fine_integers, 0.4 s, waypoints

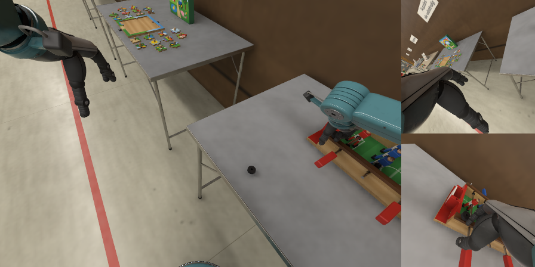R 538 -376 100, 0 0 -100, 33 -94 1, 22, tips 16 21 125, 14 73 125, 6 43 74. L 447 244 319, -3 0 -100, -100 0 3, 96, tips 15 12 123, 21 -106 124, 4 -106 125. Base. Camera 160 6 555, 63 5 -77, 8 -100 0
53810,-37584,9990,30910,5295,54,2233,1569,2075,12475,1425,7285,12548,638,4330,7421,44728,24434,31883,22078,-22088,-274,9600,1522,1199,12310,2118,-10567,12424,411,-10621,12529,0,0,0

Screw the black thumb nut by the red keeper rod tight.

54926,-36924,9938,29526,10685,20,2131,1616,2095,12472,1510,7075,12555,632,4393,7413,44757,24448,31869,22080,-22090,-279,9600,1522,1199,12310,2118,-10567,12424,411,-10620,12530,-6,-10,2
